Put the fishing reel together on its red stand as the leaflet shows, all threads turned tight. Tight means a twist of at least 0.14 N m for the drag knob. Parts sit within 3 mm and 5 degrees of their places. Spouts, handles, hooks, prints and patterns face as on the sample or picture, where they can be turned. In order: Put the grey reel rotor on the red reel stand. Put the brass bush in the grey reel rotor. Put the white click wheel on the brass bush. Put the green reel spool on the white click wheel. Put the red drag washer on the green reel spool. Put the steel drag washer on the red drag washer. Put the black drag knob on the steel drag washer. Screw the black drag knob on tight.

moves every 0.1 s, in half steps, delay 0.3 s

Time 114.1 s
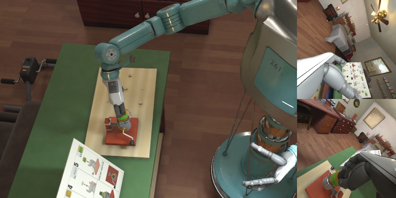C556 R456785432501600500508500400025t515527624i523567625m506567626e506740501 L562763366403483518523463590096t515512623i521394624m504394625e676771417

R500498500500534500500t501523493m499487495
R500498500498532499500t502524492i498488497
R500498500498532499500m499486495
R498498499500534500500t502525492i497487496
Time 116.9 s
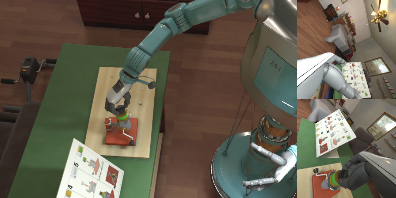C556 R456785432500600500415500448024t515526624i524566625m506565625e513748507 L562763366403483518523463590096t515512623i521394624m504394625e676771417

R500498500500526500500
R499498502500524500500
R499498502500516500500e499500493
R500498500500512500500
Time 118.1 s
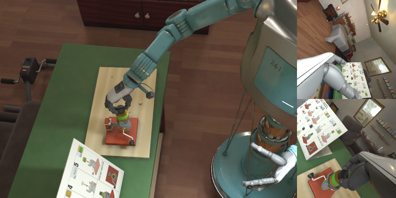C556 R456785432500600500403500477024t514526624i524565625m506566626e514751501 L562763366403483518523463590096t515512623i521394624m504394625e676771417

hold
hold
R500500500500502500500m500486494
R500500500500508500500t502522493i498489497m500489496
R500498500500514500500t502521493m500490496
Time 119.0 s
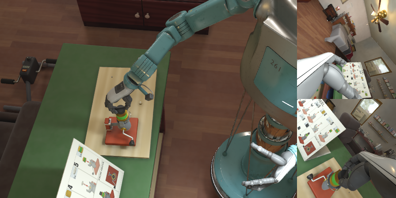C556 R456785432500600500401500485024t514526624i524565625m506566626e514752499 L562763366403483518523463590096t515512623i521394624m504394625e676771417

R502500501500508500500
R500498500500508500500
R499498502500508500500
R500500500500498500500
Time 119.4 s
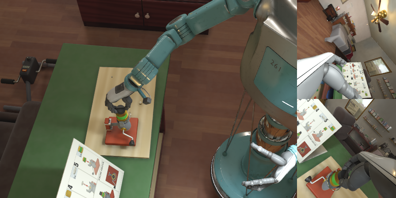C556 R456785432500600500400500495024t513527624i525565625m506565625e514752497 L562763366403483518523463590096t515512623i521394624m504394625e676771417

hold
hold
hold
Rt506530489m500485494
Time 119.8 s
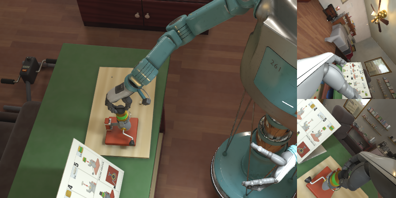C556 R456785432500600500400500495024t513527624i525565625m506565625e514752497 L562763366403483518523463590096t515512623i521394624m504394625e676771417

R500500500500502500500
R500500500500508500500
R500500500500516500500
R500500500500518500500
R500500500500518500500
R500500500500512500500
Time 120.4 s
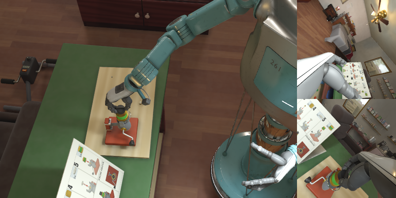C556 R456785432501600500400501501024t514526624i525565625m507565625e514753495 L562763366403483518523463590096t515512623i521394624m504394625e676771417

Rt507531489
hold
hold
R500500500499508502500
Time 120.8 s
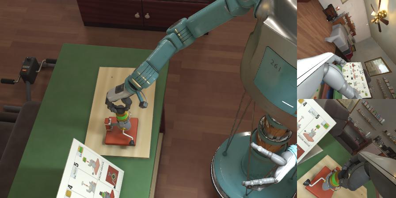C556 R456785432501600500400501509024t514526624i525565625m507566625e514753493 L562763366403483518523463590096t515512623i521394624m504394625e676771417

R502500501499516502500
R502500501500520500500
R500500500501520498500
hold
Rt509530488i496486495
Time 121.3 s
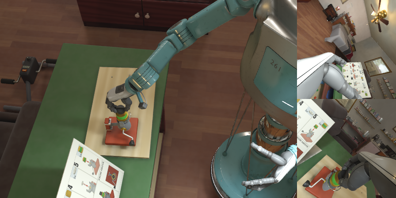C556 R456785431500600499401500516023t514527624i525564625m507566626e515754491 L562763366403483518523463590096t515512623i521394624m504394625e676771417

hold
hold
R501500503500512500500
R501500503500518500500t511530488m498483493
R501500503500514500500
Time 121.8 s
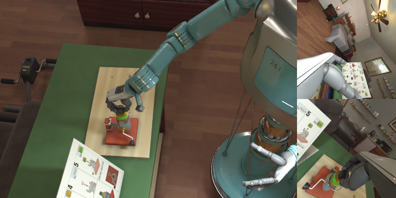C556 R456785431501600500403501522023t512527624i524564625m508566626e515754489 L562763366403483518523463590096t515512623i521394624m504394625e676771417

hold
R502500501500500500500
Rt514530488
hold
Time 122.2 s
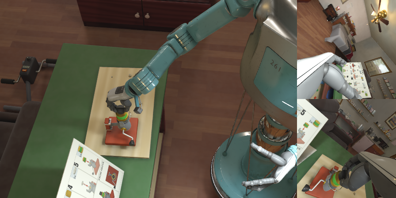C556 R456785431500600499404500529023t511527624i524564625m507567626e515754487 L562763366403483518523463590096t515512623i521394624m504394625e676771417

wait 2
Rt513528490i498487496m499484493
Rt506513497i499494498m499492497
R499498502t500499500i500501500m500500501
Rm500501500
Rt501499500i499502500m500501500
Rt501499500i499502500m500502500
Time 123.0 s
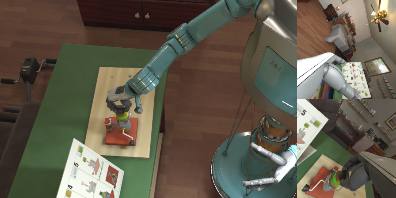C556 R456785431500600499404500528024t511527624i524564625m507567626e515754487 L562763366403483518523463590096t515512623i521394624m504394625e676771417

Rt501497500i500504500m500504500
Rt503491500i500511500m500509499
Rt504490500i500513500
Rt503493500i500508500
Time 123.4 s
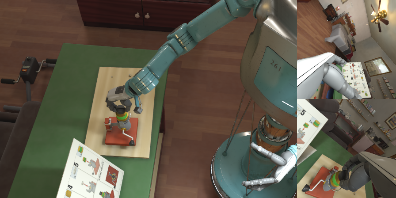C556 R456785431500600499404500529029t510524624i523567625m507569626e515754487 L562763366403483518523463590096t515512623i521394624m504394625e676771417

Rt502498500
Ri500499500
hold
hold
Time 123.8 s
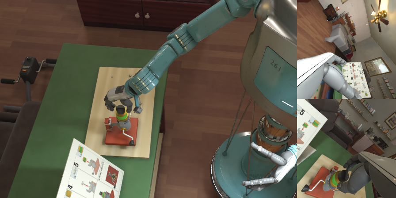C556 R456785431500600499404500529048t514515624i524578625m507578625e515754487 L562763366403483518523463590096t515512623i521394624m504394625e676771417

R500498500
R502490501497500501500
R502476501495500502500
R500462509489500504500
R498450521482500505500
R499460547472500506500
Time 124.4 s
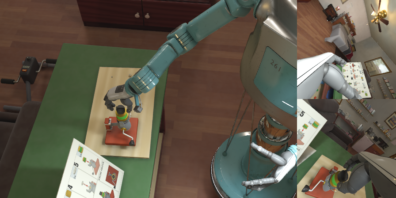C556 R456782431499600498404500529047t514516624i524578625m507578625e515754487 L562763366403483518523463590096t515512623i521394624m504394625e676771417

R498480571463500511500
R499494575463500511500
R499496564469500509500
R499498547477500506500
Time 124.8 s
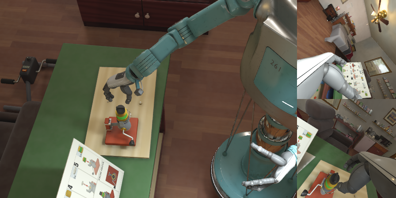C556 R456775440494597479404500529047t514516624i524578625m507578625e518755501 L562763366403483518523463590096t515512623i521394624m504394625e676771417

R497500532484500505500e525498548
R498500517491500505500
hold
R500500500
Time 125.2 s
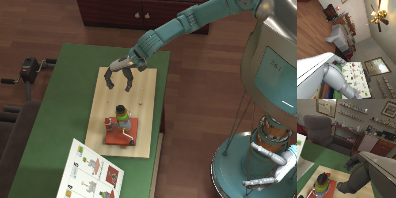C556 R455774450489591461404500529047t514516624i524578625m507578625e525756517 L562763366403483518523463590096t515512623i521394624m504394625e676771416

hold
hold
hold
hold
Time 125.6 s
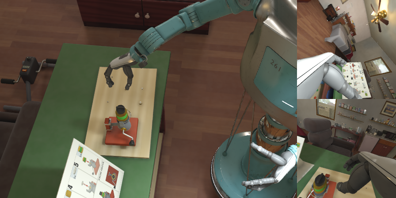C556 R455774450488591460404500529047t514516624i524578625m507578625e526756518 L562763366403483518523463590096t515512623i521394624m504394625e676771417

hold
hold
hold
hold
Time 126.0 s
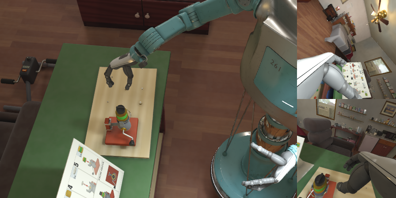C556 R455774450488591460404500529047t514516624i524578625m507578625e526756518 L562763366403483518523463590096t515512623i521394624m504394625e676771417

hold
hold
hold
hold
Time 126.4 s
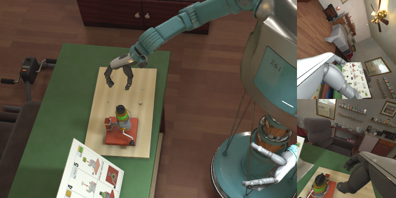C556 R455774450488591460404500529047t514516624i524578625m507578625e526756518 L562763366403483518523463590096t515512623i521394624m504394625e676771417

done
